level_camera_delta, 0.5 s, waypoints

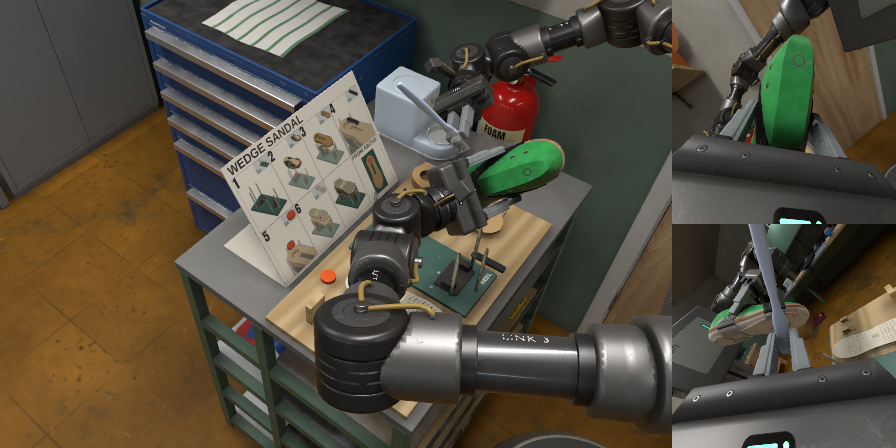R 224 756 904, -23 5 -97, -72 67 21, 17. L 267 698 731, 86 1 51, 36 70 -61, 72. Base. Camera 1096, 0 74 67, 100 0 0

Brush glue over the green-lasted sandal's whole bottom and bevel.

R500500499500500500483 L500499499500500500491 B500500500
